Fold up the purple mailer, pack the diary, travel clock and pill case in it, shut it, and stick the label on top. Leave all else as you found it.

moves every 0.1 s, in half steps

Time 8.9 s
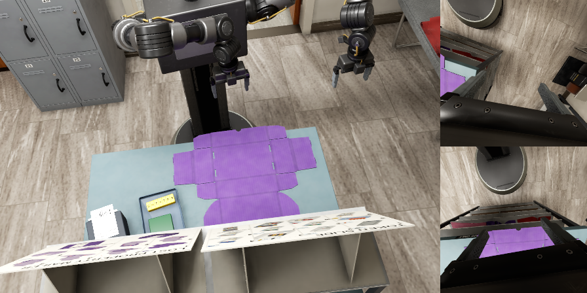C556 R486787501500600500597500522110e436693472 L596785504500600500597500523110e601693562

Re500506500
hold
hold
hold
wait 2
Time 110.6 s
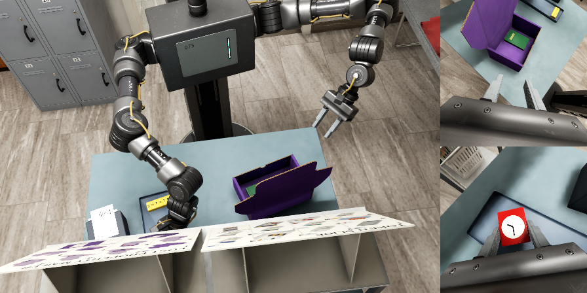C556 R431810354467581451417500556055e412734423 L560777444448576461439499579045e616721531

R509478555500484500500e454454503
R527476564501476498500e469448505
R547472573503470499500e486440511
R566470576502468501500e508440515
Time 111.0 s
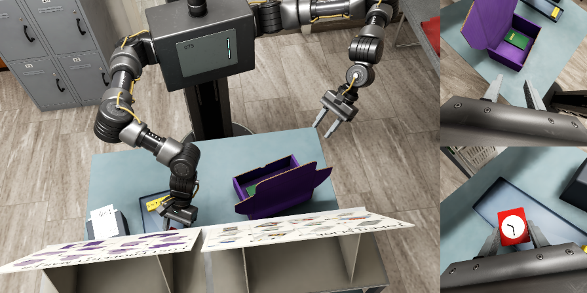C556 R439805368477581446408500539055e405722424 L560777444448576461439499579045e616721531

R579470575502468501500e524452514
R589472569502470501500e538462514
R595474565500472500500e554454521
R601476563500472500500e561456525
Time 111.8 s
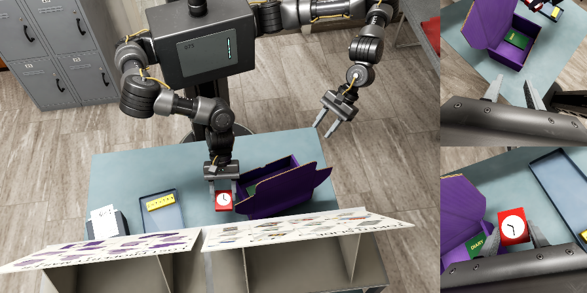C556 R481794394502581442400500497055e426707433 L560777444449576461439499579045e616721531

R607486544501470498500e556494522
R609488541500466500500e554500521
R602492533498466499500
R589498522499470497500
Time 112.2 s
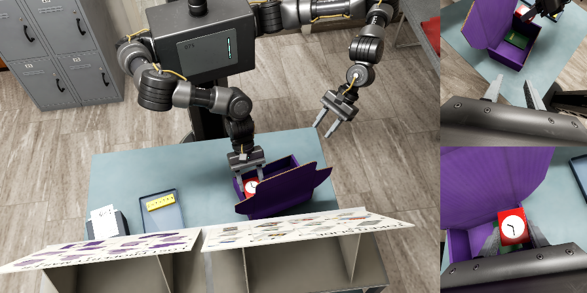C556 R504792403516581444404500472055e438707437 L560777444448576461439499579045e616721531

R568504510501474498500
R539504503500484500500
hold
hold
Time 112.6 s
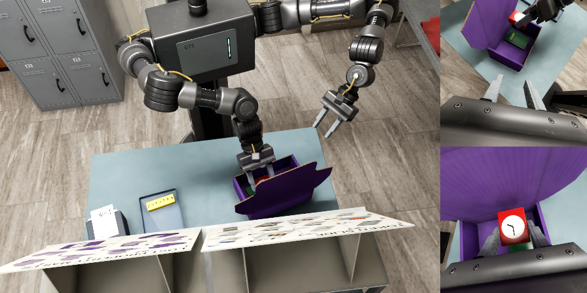C556 R511793403521581445407500464055e442709438 L560777444448576461439499579045e616721531

hold
hold
hold
R501524498
R500550496
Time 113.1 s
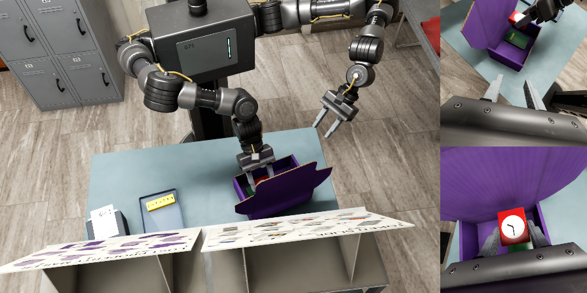C556 R511795403521581445407500464055e442711438 L560777444448576461439499579045e616721531

R501562494
R501560494
R502554496
R501546498
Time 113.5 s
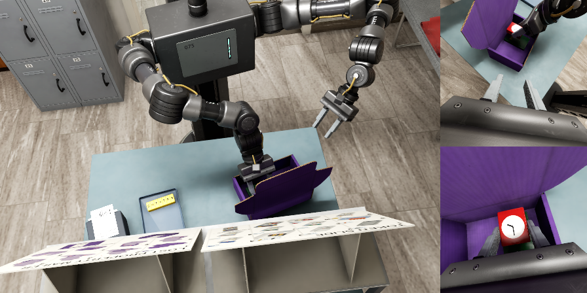C556 R511808402521581445407500464055e444720435 L560777444449576461439499579045e616721531

R500536500
R498528499
R498514499500498500500
R499504502500498500511
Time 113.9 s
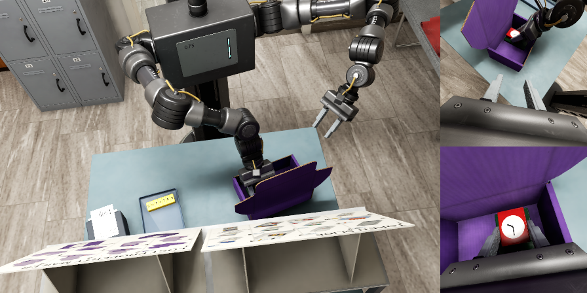C556 R511814402521581446407500463055e445725434 L560777444449576461439499579045e616721531

hold
hold
hold
hold
hold
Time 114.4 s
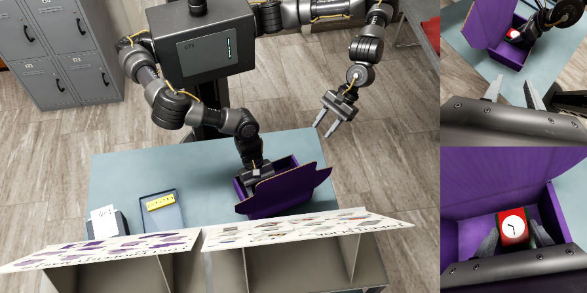C556 R511814402522581446407500463066e445724434 L560777444448576461439499579045e616721531

R498478499
R497454501
R497438507
R495432511500496500500
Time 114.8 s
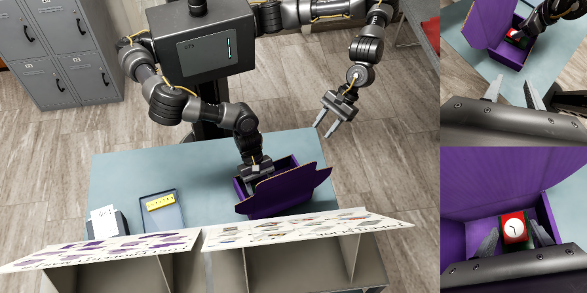C556 R511806402522581446407500463066e443719435 L560777444448576461439499579045e616721531

R485442508503480504500
R471462504505460509497
R445478500506446512500
R421488498507442514500
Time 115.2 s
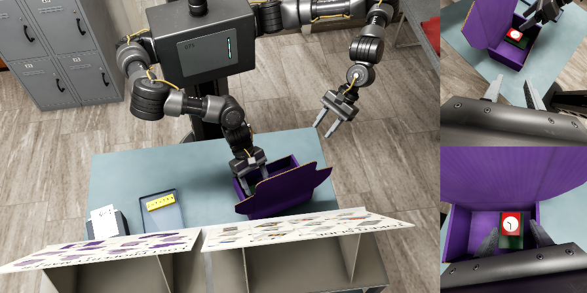C556 R504796404530584454420496440063e429710432 L560777444448576461439499579045e616721531

R401494499507442514500e369482477
R392500499507444512500e367488486
R387506499508448511500e368498493
R387508499506452510497e380502501
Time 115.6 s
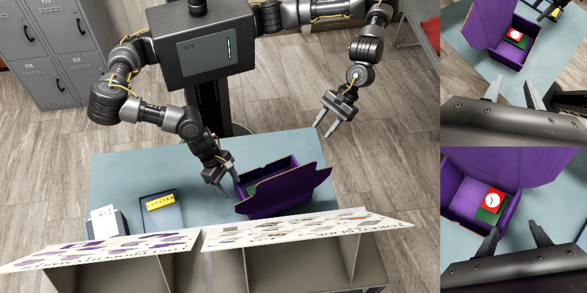C556 R482796403537589473452493413063e400708429 L560777444448576461439499579045e616721531

R385512499506454512500
R386512497504456511500
R386512497504458511500
R387512499506458512500e414520517
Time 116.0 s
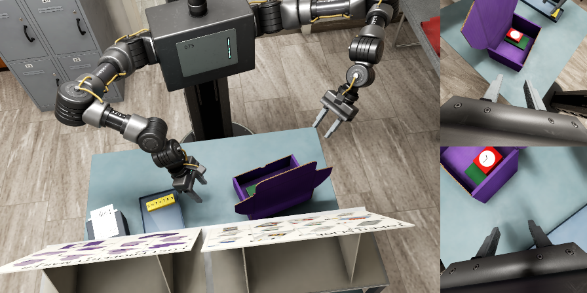C556 R457798403537592488484493402060e377709431 L560777444448576461439499579045e616721531

R388512498506458510500e423522518
R386512497505458509497e431524518
R389512496504456511497e443518517
R394510498504458511500e458518513
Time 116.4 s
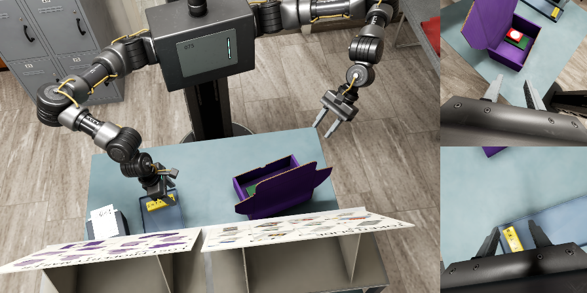C556 R432801402532595502517497401060e361714435 L560777444449576461439499579045e616721531

R408508498504466511500e465516512
R430506498503478508500e474518508 L500500500
R461502497e485514504
R487500498499496502500e497502501
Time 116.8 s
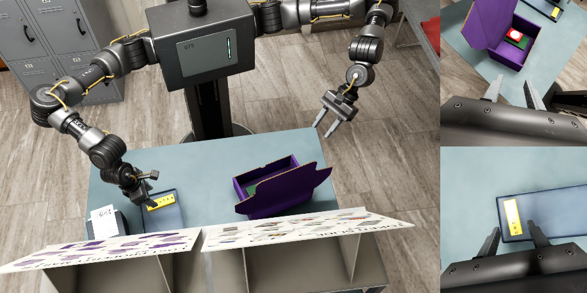C556 R417802402526596510534500406057e355718438 L560777444449576461439499579045e616721531

Re500500500
hold
hold
R505526503500502500497
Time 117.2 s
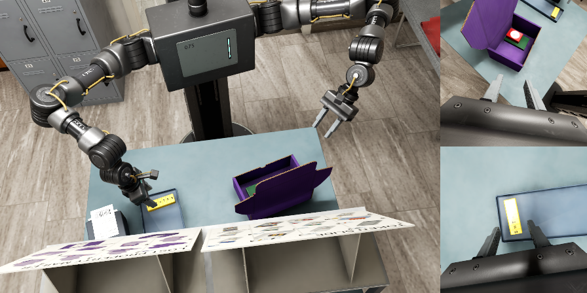C556 R416802402526596509535500406057e355718438 L560777444448576461439499579045e616721531

R513552506500502500495
R514556507
R514548504
R511540505
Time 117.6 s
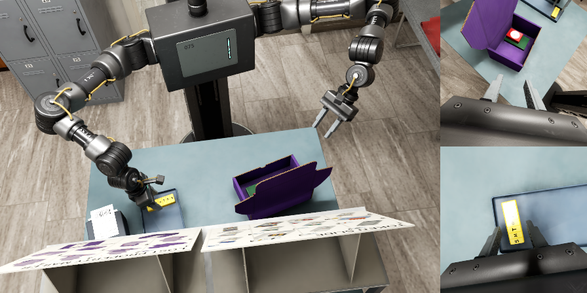C556 R419813403526596509534500406052e357724435 L560777444449576461439499579045e616721531

R509532504
R505520503
hold
hold
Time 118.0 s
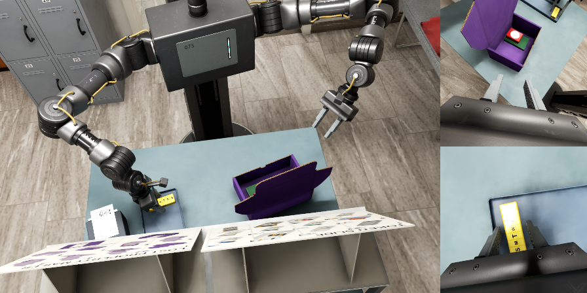C556 R420818404526596509534500406052e358727434 L560777444449576461439499579045e616721531

R500498500500502500476
hold
R500500500500500500500
hold
